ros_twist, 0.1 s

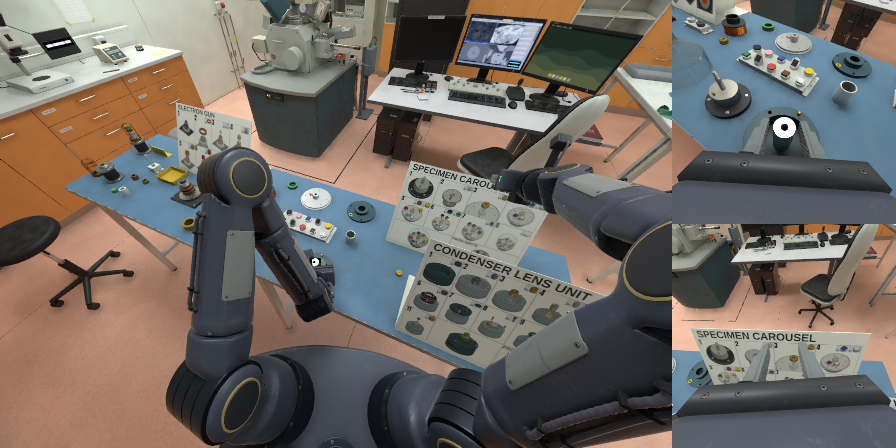R 564 -381 331, 81 -14 -57, -17 -99 0, 40. L 414 116 72, 78 17 -60, 21 -98 0, 42. Base. Camera 49 7 726, 63 7 -77, 11 -99 0

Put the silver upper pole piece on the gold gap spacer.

right_twist: {linear: {x: 0.000, y: 0.000, z: 0.000}, angular: {x: 0.00, y: 0.00, z: 0.00}}
right_gripper: {position: 0.040}
left_twist: {linear: {x: 0.000, y: 0.000, z: 0.000}, angular: {x: 0.00, y: 0.00, z: 0.00}}
left_gripper: {position: 0.043}
cmd_vel: {linear: {x: 0.000, y: 0.000}, angular: {z: 0.00}}
